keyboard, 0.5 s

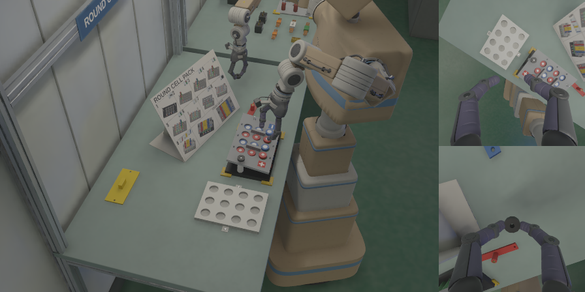R 92 1282 1757, -1 100 1, 76 0 65, 22, tips 0 -19 145, 0 20 146. L 159 1035 1109, -24 97 -3, -36 -6 93, 43, tips 0 30 146, 0 -30 146. Base. Camera 1369, 0 71 71, 100 0 0

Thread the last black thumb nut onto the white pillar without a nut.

R> d63 r8 s59 q37 x15 L> x1
